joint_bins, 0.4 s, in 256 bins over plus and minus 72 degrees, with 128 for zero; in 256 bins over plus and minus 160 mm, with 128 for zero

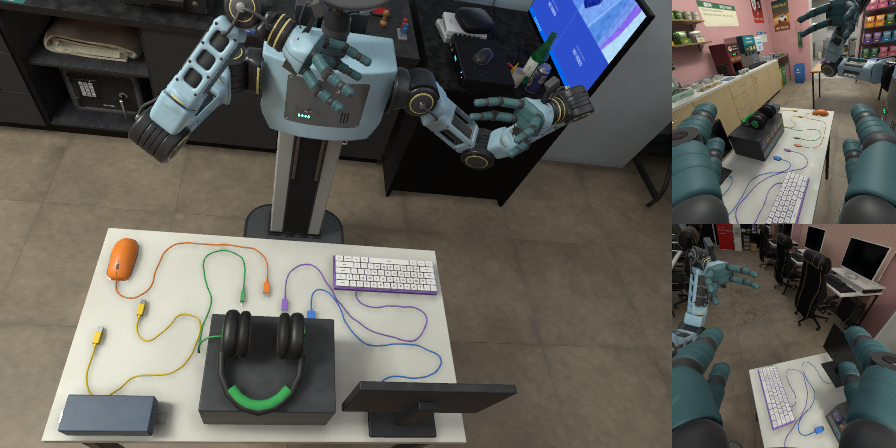R joints 87 26 -24 127 88 -82 116, 314 15 565, 36 89 -29, 93 -33 13, 106, tips 19 -61 132, 19 61 132, -19 61 132, -19 -61 132. L joints 5 52 62 115 -41 95 -120, 295 345 483, 40 -91 -7, -91 -39 -14, 112, tips 19 66 131, 19 -66 131, -19 -66 131, -19 66 131. Torso joints 685. Base. Camera 982 -114 1084, -56 15 -82, 2 99 17

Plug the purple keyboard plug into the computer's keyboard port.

112 137 116 135 101 134 133 163 128 137 128 128 119 128 128 119 128 128 137 128 128 128 128 128 128 128 128 255 128 128 128 128 128 128 128 128 128 128 128 128 128 128 128 128
